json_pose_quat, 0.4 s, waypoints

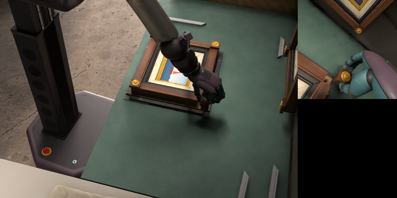R 645 -147 90, 1 0 -100, 99 16 1, 31, tips 15 24 124, 24 70 126, 7 70 125, -10 43 56, -22 41 51. Base. Camera 787 -996 1043, -25 61 -75, 93 38 0
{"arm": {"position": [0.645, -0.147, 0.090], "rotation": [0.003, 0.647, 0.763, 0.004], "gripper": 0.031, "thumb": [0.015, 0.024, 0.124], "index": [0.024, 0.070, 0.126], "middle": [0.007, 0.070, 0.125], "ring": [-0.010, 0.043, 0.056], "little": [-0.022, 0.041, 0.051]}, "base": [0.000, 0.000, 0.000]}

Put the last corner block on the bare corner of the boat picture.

{"arm": {"position": [0.635, -0.130, 0.086], "rotation": [0.003, 0.665, 0.747, 0.003], "gripper": 0.016, "thumb": [0.017, 0.047, 0.118], "index": [0.023, 0.058, 0.123], "middle": [0.005, 0.058, 0.121], "ring": [-0.010, 0.044, 0.055], "little": [-0.021, 0.041, 0.051]}}
